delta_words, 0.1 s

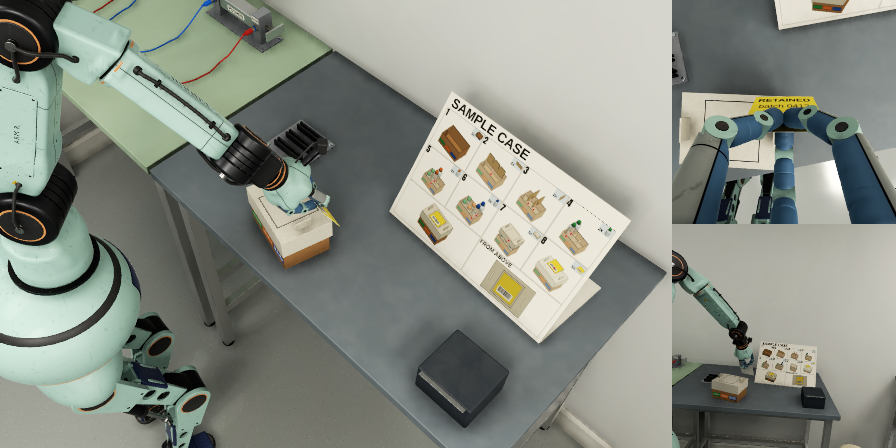R -52 1024 816, 43 85 31, 8 30 -95, 2, tips 0 -9 145, 7 3 145, -8 5 146. Base. Camera 1217, -1 80 60, 100 1 0

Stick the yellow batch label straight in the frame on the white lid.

R left 26 down 3 away 41 tipnear 3 cw 1 tipleft 3 close 2t500501499i498499499m503498498 B500500500
